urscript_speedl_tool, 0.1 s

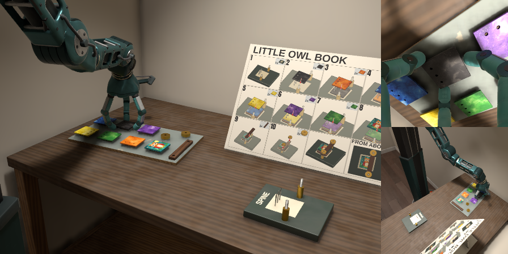R -188 455 1104, 0 100 0, 5 0 -100, 59, tips 0 -38 152, 33 19 152, -33 19 153. Base. Camera 1330, 1 39 92, 100 -2 0

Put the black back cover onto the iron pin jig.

speedl(in_tool([0.000, 0.000, 0.000, 0.00, 0.00, 0.00]), a=5)
rq_move(182)
set_thumb([0.000, -0.017, -0.003])
set_index([0.000, 0.000, 0.000])
set_middle([-0.005, 0.009, -0.002])
set_base([0.000, 0.000, 0.00])
